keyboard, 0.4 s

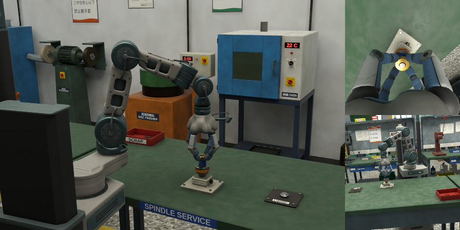R 98 550 1463, 0 100 0, -67 0 -74, 32, tips 0 -26 156, 25 0 157, 0 25 156, -26 0 156. Base. Camera 678, -1 26 97, 100 2 0

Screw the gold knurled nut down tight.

> q4 z5 thumb 0 -9 2 index 15 0 5 middle 1 16 6 ring -16 0 6
